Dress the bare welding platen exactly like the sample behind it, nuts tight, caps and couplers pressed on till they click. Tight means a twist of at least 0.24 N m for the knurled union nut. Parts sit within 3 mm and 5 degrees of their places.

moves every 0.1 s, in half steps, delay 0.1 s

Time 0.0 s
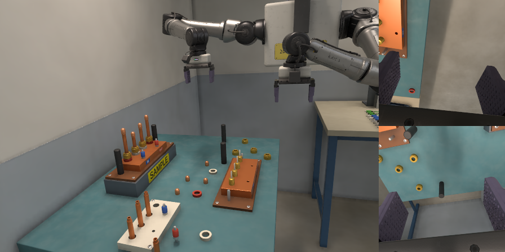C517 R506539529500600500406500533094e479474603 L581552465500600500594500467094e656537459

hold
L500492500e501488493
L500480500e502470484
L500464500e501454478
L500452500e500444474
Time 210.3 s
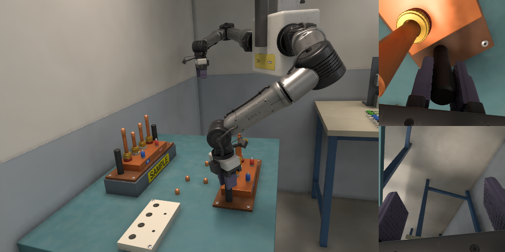C517 R514550658500600500482500598094e565485719 L521611438513599508551500414023e582519426

hold
L503504501500500500515
L503504501500500500511
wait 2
L500500500
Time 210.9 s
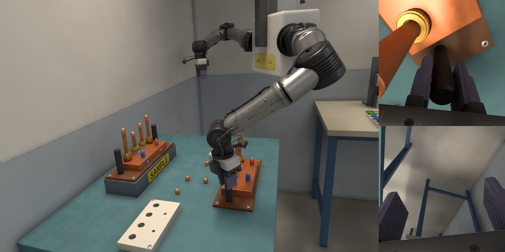C517 R514551658500600500482500598094e565485719 L521611438513599508551500414029e582520426

hold
L499486498
L500466500
L500436500500500500515
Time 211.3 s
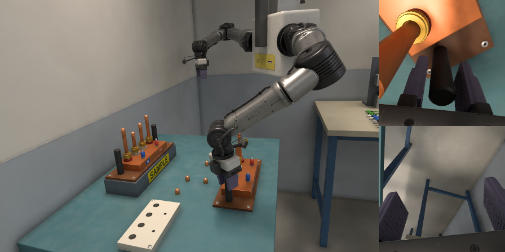C517 R514550658500600500482500598094e565485719 L521611438513599508551500414034e582519426

L499410503
L497392514501500497500
L494382537504500494500
L490392569506500489500
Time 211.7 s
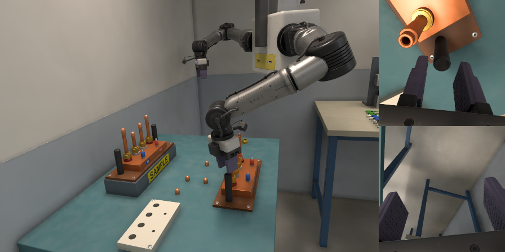C517 R514551658500600500482500598094e565485719 L521593439513599508551500414034e588513424

L489414598507500486500e468476507
L495444622507500486500e449480513
L505474635507500486500
L520498639507500486500
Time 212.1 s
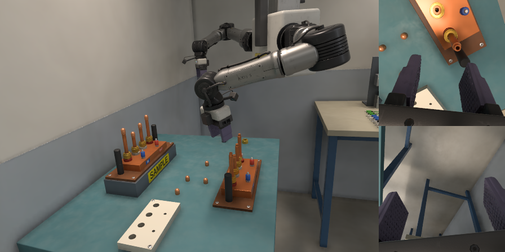C517 R514551658500600500482500598094e565485719 L519575458521597512551500414049e583508425

L529514640509500485500
L538528636510500487500
L547536630510500487500
L553542625509500485500e442530533
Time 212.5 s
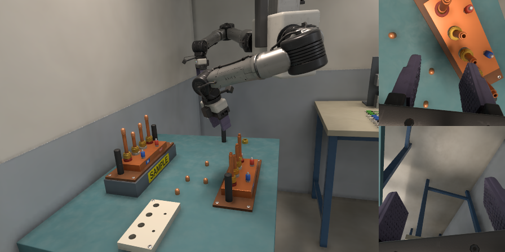C517 R514550658500600500482500598094e565485719 L522576483529594517551500414049e571511429

L559546623509500485500
L562546621508500488500
L568548619508500488500
L568546619509500485500
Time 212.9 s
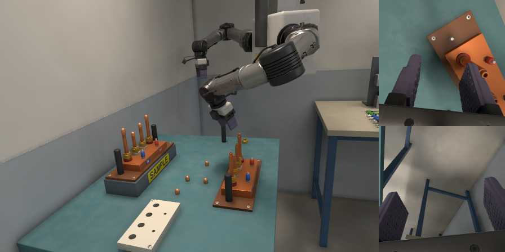C517 R514550658500600500482500598094e565485719 L533584509538590522551500414049e559519437

L568546619509500485500
L568546619508500488500e446564573
L568546619508500488500e451568579
L563548617508500488500e459574587
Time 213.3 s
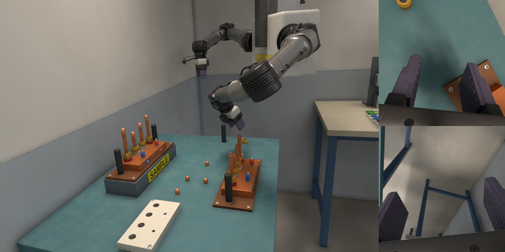C517 R514551658500600500482500598094e565485719 L548595537547584527551499414049e547532450

L556554617510500487500e468578594
L549560605508498488500
L535566583505498491500
L523562553
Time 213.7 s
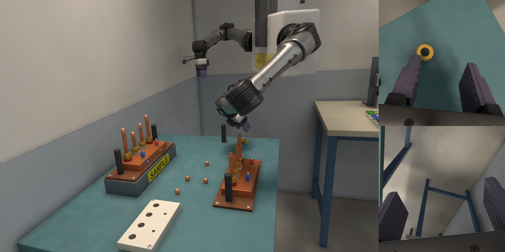C517 R514550658500600500482500598094e565485719 L560606561554578531551500414049e540547468

L509550527502500499500
L502532510
hold
hold
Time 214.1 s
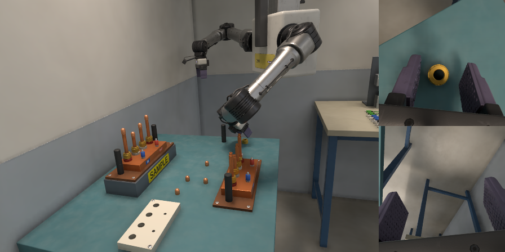C517 R514551658500600500482500598094e565485719 L562616569556576533551500414049e541555476

hold
L500518500
L500536500
L502542499
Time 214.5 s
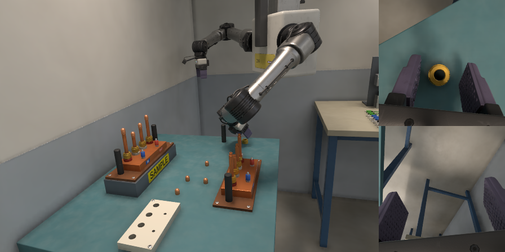C517 R514551658500600500482500598094e565485719 L562617569555577533551500414049e541556476

L500536500500500500460
L500520500500500500460
L500506500500500500460
hold
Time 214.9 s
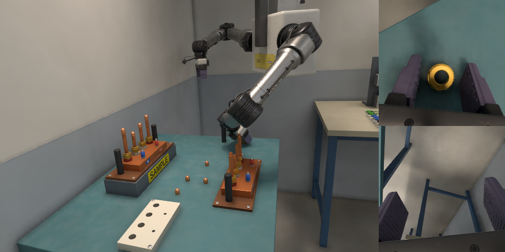C517 R514551658500600500482500598094e565485719 L563625569556576533551500414049e543560478

hold
L500500500500500500460
L500500500500500500467
hold
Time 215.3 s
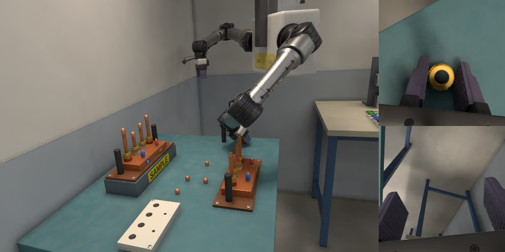C517 R514551658500600500482500598094e565485719 L562625569556576533551500414031e543560478

L500498500
L499482498
L498460494500504500500e485476489
L493434479500510500500e476456480
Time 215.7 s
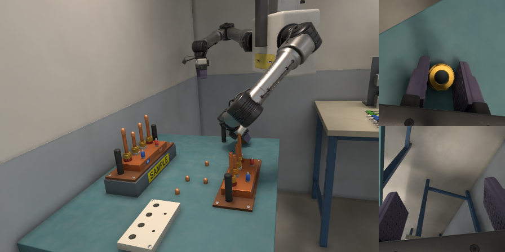C517 R514551658500600500482500598094e565485719 L562622568556577532551500414030e543559477

L488416457500518500500
L481412430500524500500
L475420411499530498500
L472432399499530498500
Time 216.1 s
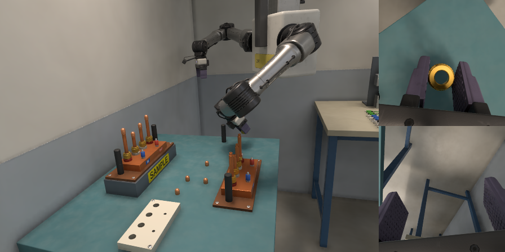C517 R514550658500600500482500598094e565485719 L560608560558577526540500409030e539548470

L469440391499530498500
L467448386499530498500
L466452384499532498500
L465452382500532500500e530434442
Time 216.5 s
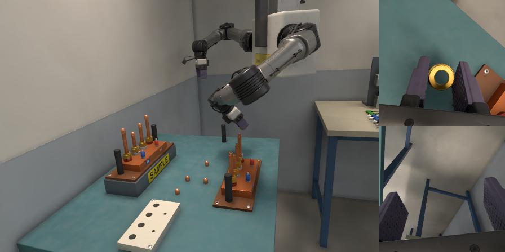C517 R514551658500600500482500598094e565485719 L553593534563577511517500401030e542534456

L466452384500532500500e533436445
L464454385499530498500e535442450
L467458390499528498500
L469470402497524499500
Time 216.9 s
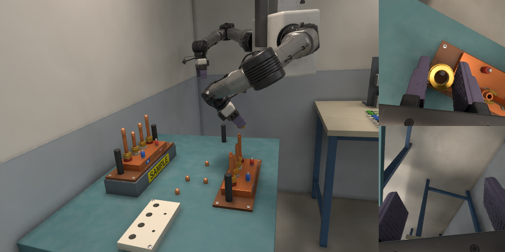C517 R514551658500600500482500598094e565485719 L548584513564577499498501400030e550521444

L475486420498518501500
L484504448
L493516473499504498500
L498514490
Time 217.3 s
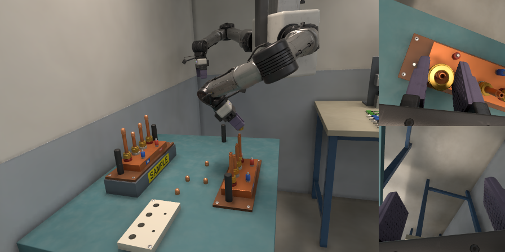C517 R514551658500600500482500598094e565485719 L543581496563577491485500401030e556516438

hold
L499502498
hold
L500502500
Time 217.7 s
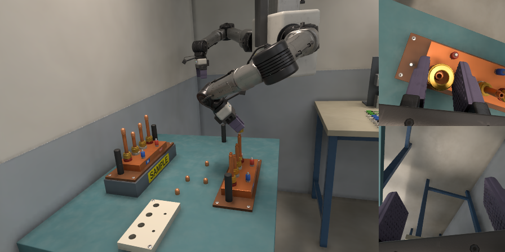C517 R514551658500600500482500598094e565485719 L543583495564576490484500401030e556516438

L500512500
L498526501
L498536501
L498538501
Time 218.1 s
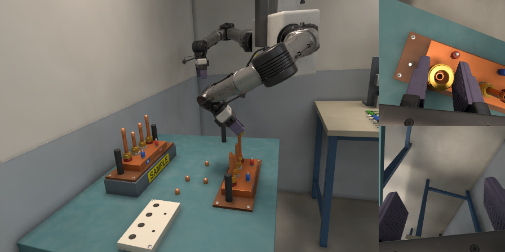C517 R514551658500600500482500598094e565485719 L542586495564576490484500401030e556518438

L500540500
L500542500
L500554500e492522512
L500564500e491528515
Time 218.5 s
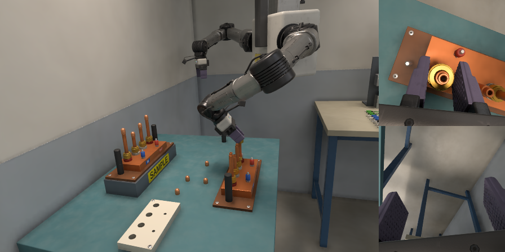C517 R514551658500600500482500598094e565485719 L542595495564576490485500401030e555523440

L500564500e493530514
L500558500e495528513
L500546500
L500534500
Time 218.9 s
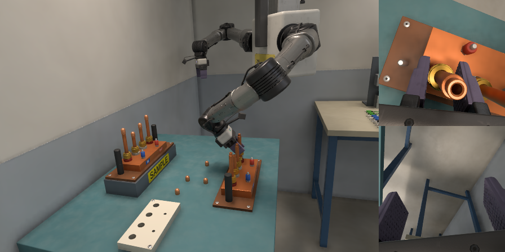C517 R514550658500600500482500598094e565485719 L542608495564576490484500401030e553529443

L500518500
hold
L500504500501500502500
hold
L500504500501504502500
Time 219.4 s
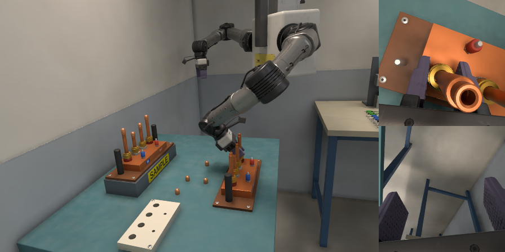C517 R514551658500600500482500598094e565485719 L542611495564576490484500401030e553531444

L499504498501526502500
L499504498501552502500
L498504496500582500500
L496504495500606500500e450490545
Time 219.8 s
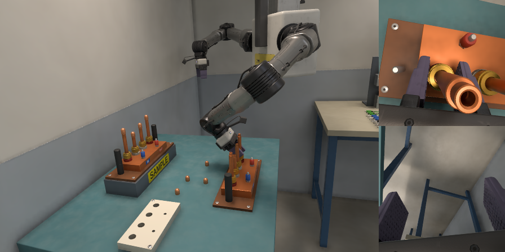C517 R514551658500600500482500598094e565485719 L542611495559576474460500408030e550531447

L496504495500618500500
L494504496500620500500
L493504499500620500500e463482535
L493504499502620499500e477486523
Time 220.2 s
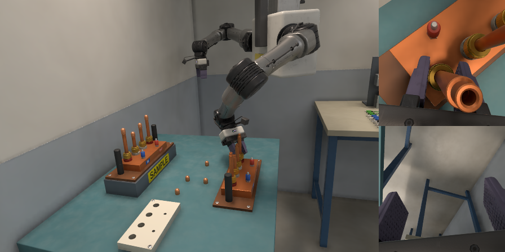C517 R514551658500600500482500598094e565485719 L541611494519576438405500470030e540529455

L494504501502620499500e509508492
L493504503502620499500e547528456
L493504505502618499500e578530428
L496504506500618500500e602516407
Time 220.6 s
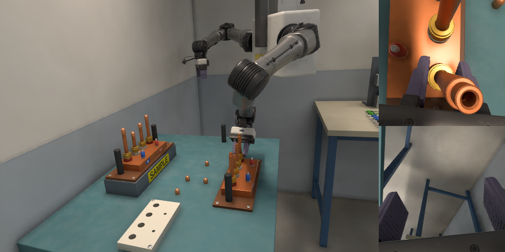C517 R514551658500600500482500598094e565485719 L540611494465576446416500554030e541529454

L496504506500620500500e626500399
L497504508499618498500e643484398
L499504509500614500500e641468412
L501502508498612501500e604448438
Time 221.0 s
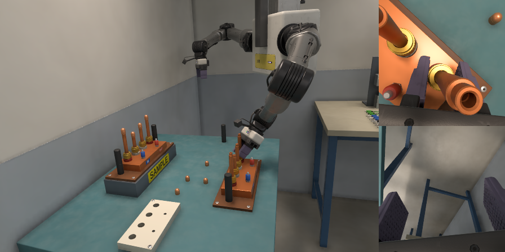C517 R514551658500600500482500598094e565485719 L539611495436576491485499599030e566530435

L503502507498596501500e573454462
L502502506497574499515e555472477
L503502503497544499511
L503502501498518501500
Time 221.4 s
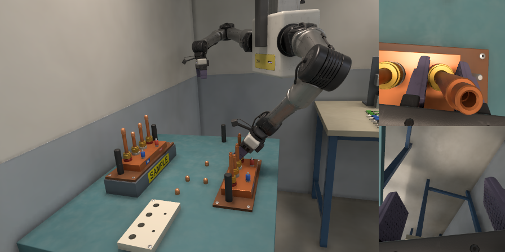C517 R514551658500600500482500598094e565485719 L539611496443576530546500589030e585521426

hold
hold
hold
hold
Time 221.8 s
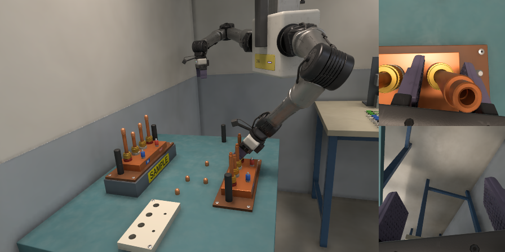C517 R514550658500600500482500598094e565485719 L540612496444576532549500587041e586521425

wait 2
L498500501500476500500e515524500
L497500499502446499500e522550506
L501502497502418499500
L499500494500398500500
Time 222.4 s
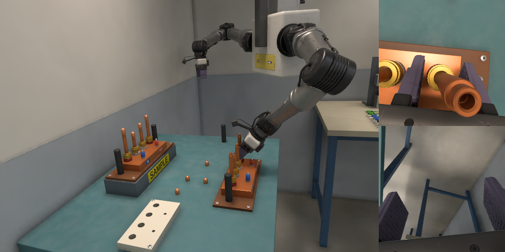C517 R514551658500600500482500598094e565485719 L539611496439576521533500595041e588525426

L498500494500386500500
L499500494500380500500
L502500495498380501500e441586566
L505500496497382499500e444574567
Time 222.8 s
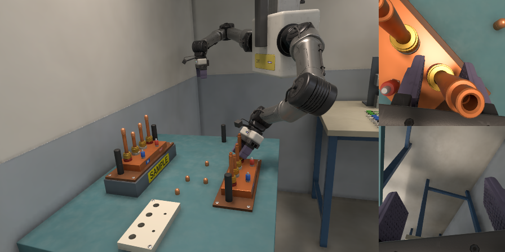C517 R514550658500600500482500598094e565485719 L539612495442577472456499590041e580542434

L505500496497390499500
L504500498500400500500e452530546
L506500498500402500500e422484537
L503498497498394501500e421468529
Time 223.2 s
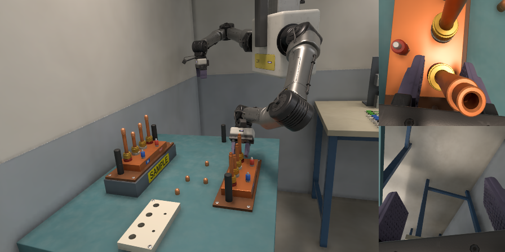C517 R514551658500600500482500598094e565485719 L541612494480577439405500531041e570554446

L502498499497384499500e441466519
L506500504501380497500e453454507
L506498504502380499500e458434494
L503498501500380500500e481440480
